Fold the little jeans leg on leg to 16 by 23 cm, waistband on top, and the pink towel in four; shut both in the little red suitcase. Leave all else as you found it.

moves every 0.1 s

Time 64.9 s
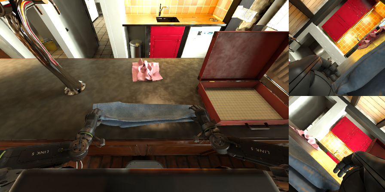C552 R570629317492577564491436576036t513515604i518564605m503563605r489563602l477565592e628565239 L436628312500577564500564423036t512485604i518436605m503437606r489436602l476434592e374572246 E500552

R500497498 L500497498
L500497498
R500498498
hold
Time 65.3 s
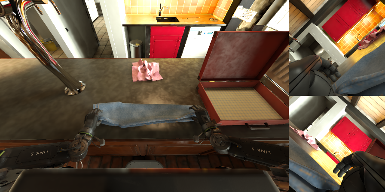C552 R570628317492577564490436576036t513515604i518563605m503563605r489563602l477565592e628565239 L437628312500577564500564423035t512485604i518437605m503437606r489436602l476434592e374572246 E500552

hold
hold
R499500499 L500500499
Re499499502 Le501497504
Re498498503 Le502495505
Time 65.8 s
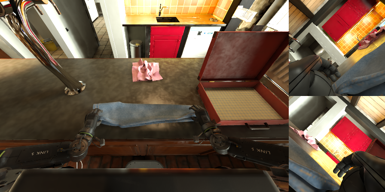C552 R570629317492577564491436576036t513515604i518563605m503563605r489563602l477565592e628565239 L437628312500577564500564423035t512485604i518437605m503437606r489436602l476434592e374572246 E500552

R500500499e498496503 L500500499e503493505
Re497496503 Le504493504
Re496495503 Le505492503
Re495494503 Le505491504
